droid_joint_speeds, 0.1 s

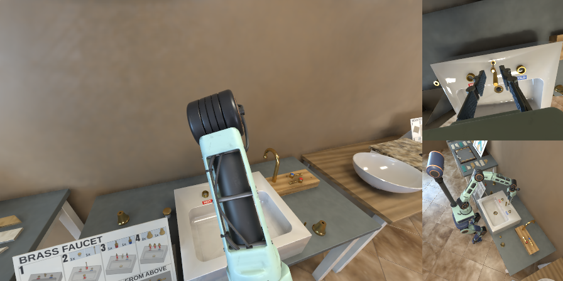R joints -10 37 -33 85 21 66 -32, 564 -109 252, -2 1 -100, 10 -100 -1, 40. Torso joints 323. Base. Camera 7 110 764, 83 -24 -51, -28 -96 0

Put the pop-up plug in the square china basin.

[-0.50, -0.14, -0.06, 0.18, -0.05, -0.04, -0.40, 0.55, -0.003, 0.000, 0.000, 0.00]
